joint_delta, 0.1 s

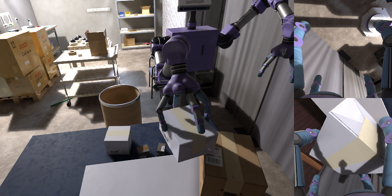R joints 70 7 64 55 -132 -47, 840 -317 1245, 50 3 -87, -6 100 0, 135, tips 0 -81 179, 116 0 176, 1 73 179, -116 0 176. L joints -2 137 118 -70 81 -93, 444 406 1199, 0 0 -100, 0 -100 0, 195, tips 0 110 179, 110 0 179, 0 -110 179, -110 0 179. Camera 1301 -512 1657, -85 10 -52, 15 99 -5

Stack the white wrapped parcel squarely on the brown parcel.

R524438464389522583485t500524498i500500500m499464493r500500500 L502496501497502500500
